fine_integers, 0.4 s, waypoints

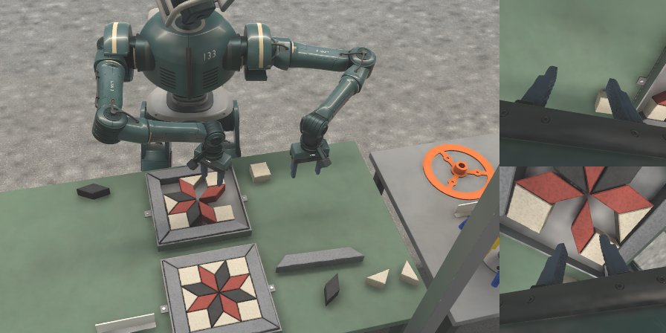R 312 67 107, 0 0 -100, -58 -82 0, 47. L 330 360 152, 0 0 -100, 16 -99 0, 70. Base. Camera 1532 7 1584, -65 9 -76, 7 100 6
31235,6690,10722,29942,-9503,-66,4666,33009,35989,15192,31305,2505,9,7006,0,0,0

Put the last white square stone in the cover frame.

31193,6731,10722,29939,-9497,-54,4666,32972,36026,15193,31299,2504,18,7006,-2188,2957,-736
